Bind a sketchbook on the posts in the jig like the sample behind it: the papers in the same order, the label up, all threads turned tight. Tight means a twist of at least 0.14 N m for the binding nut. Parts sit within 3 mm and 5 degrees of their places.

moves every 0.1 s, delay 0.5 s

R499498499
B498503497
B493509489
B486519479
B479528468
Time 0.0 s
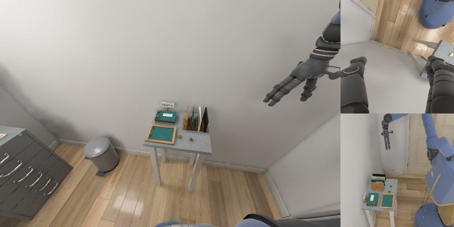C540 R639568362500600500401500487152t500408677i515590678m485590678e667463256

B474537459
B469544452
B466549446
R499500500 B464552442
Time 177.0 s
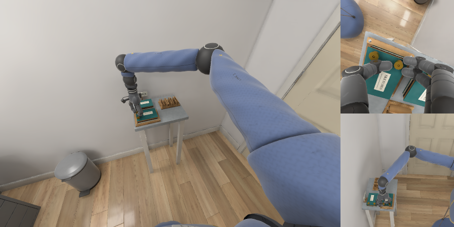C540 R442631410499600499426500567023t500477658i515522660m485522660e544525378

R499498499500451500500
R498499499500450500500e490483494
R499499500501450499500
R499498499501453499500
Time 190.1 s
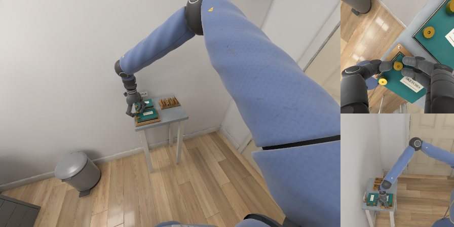C540 R441632411500600500557500582021t500477658i515521660m485521659e529491365

Ri500495500
Ri500496500m500499500
Ri500496501m500502501
Rt500501500i500500501m500500501
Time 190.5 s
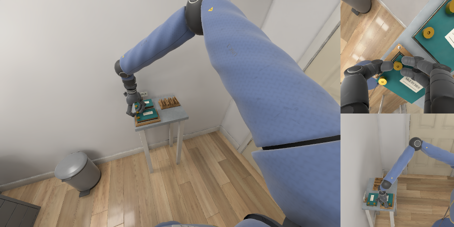C540 R441632411500600500556500583014t500481659i515518660m485518660e529491365

Rt500506498i500497499m500496499
Rt500511495i500493496m500491496
Rt500513493i500490495m500490495
R500501498500502500500
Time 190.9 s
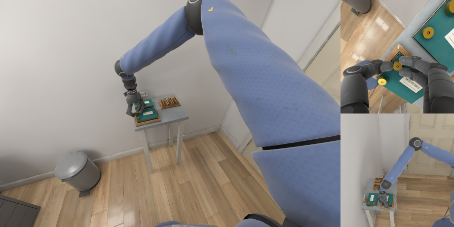C540 R441632411500600500556500583011t500480658i515512660m485515659e529491365

R500500498500515500500t500512494i500490496m500490496
R499500499500532500500
R499499499500541501500m500489496
R500500499500543501500
R500500498500544500500t500513493i500491495m500488495
R500500498500544500500e505518508
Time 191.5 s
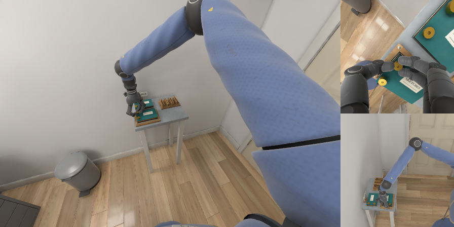C540 R442632411500600500558500581007t500482657i515511659m485513658e529491365

R500501497500541500500t500513493i500496497
R500500497500538500500
R500501497500534500500
R500501497501529500500i500497498m500486494
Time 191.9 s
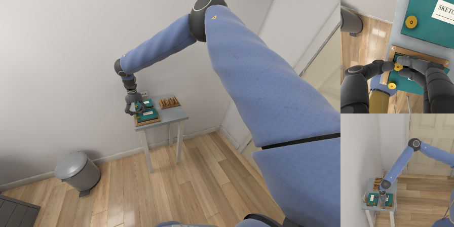C540 R441632411500600500596500529004t500483657i515506658m485514659e534499369

R500501497501522500500
R500500496501516500500
R499500496501510500500
hold
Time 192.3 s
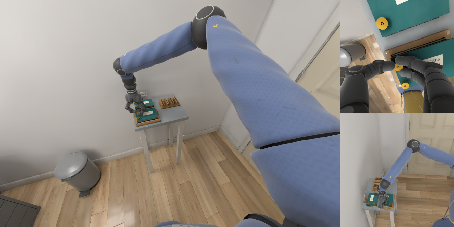C540 R441632411500600500598500481004t500483658i515504657m485515659e536504371

R499501496
hold
Rt500511494i500498498m500488495
Rt500505497i500499499m500495498
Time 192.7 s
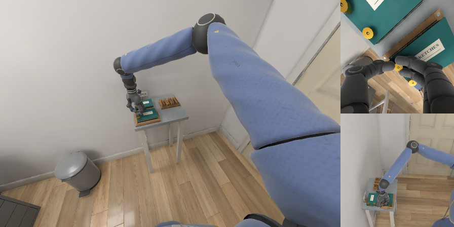C540 R441632411501600500589500455003t500483658i515504658m485515659e537507372

Rt500499500i500501500m500500501
Rt500498500i500502500m500502500
Rt500497500i500504500m500503500
Rt500497500i500506500m500504500
Rt500490500i500520501m500512501
Rt500485503i500522502m500516502
Rt500485503i500520501m500517501
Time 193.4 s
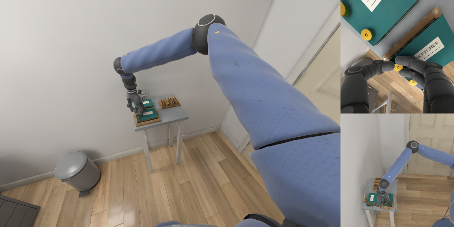C540 R441632411500600500589500454006t500481658i515504658m485515659e537507372

Rt500488503i500510501m500513501
R499501500500501500500t500495501i500503501m500502501
Rt500502499m500497501
Rt500505499m500497502
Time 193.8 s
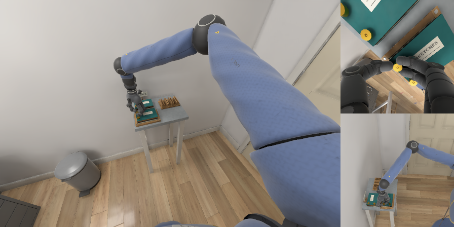C540 R441632411500600500588500453027t500473657i515520658m485524659e537507372

Rm500496501
Rt500503500i500500501
Rt500504499i500499500m500499500
Rt500508497i500496499m500497499
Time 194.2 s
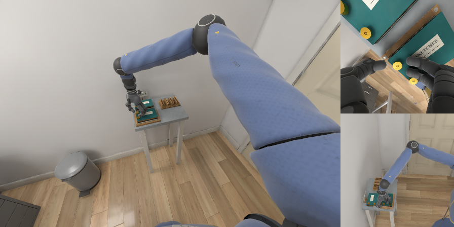C540 R441632411500600500588500453045t500463659i515529659m485533659e537507373

Rt500510496i500493498m500495498
Ri500495499m500496499
R501496498t500507498i500497500m500497500
R502492498t500505499i500500501m500500501
R502484498t500500501i500506502m500503502
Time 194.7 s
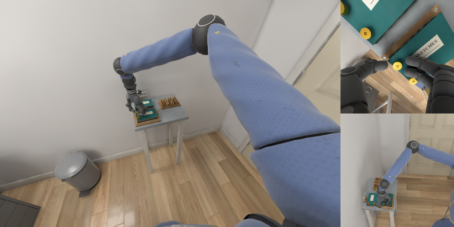C540 R441632411500600500588500453037t500468659i515527659m485528659e537507373

R501475498
R501468496t500497501
R502464492
R503458489m500501501
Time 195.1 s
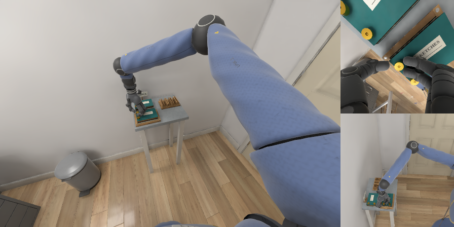C540 R441632411500600500588500453030t500471658i515522658m485524658e538507372

R503455486
R503462488e505477491
R502473490e500478490
R500485495e497486493
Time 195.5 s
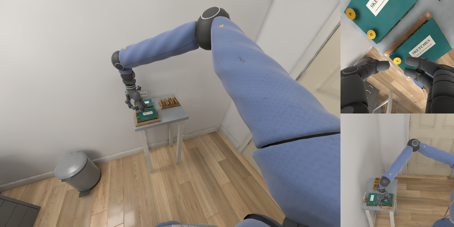C540 R442621410500600501588500453034t500471659i515528660m485527659e540499370

Re497496497
R499499499
hold
hold
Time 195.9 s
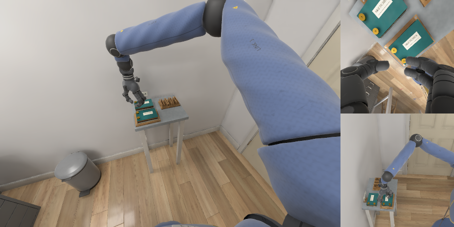C540 R444603405500600501588500452035t500470659i515528660m485528660e543488366

hold
hold
hold
hold
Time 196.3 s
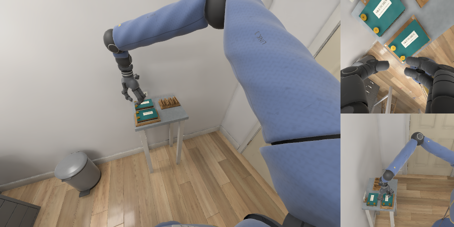C540 R444602405500600500588500452035t500470659i515528660m485528660e543486365

hold
hold
hold
hold
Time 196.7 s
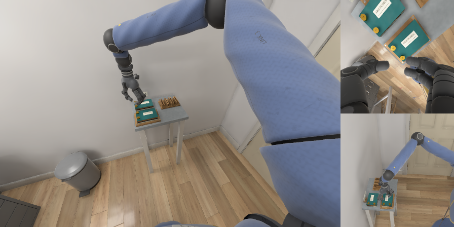C540 R444602405500600500588500452035t500470659i515528660m485528660e543486365

hold
hold
hold
hold
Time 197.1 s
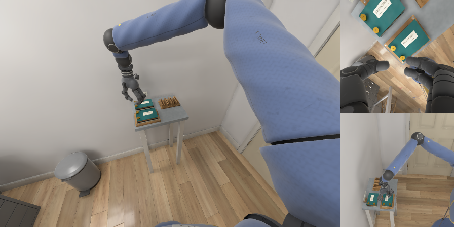C540 R444602405500600500588500452035t500470659i515528660m485528660e543486365

done
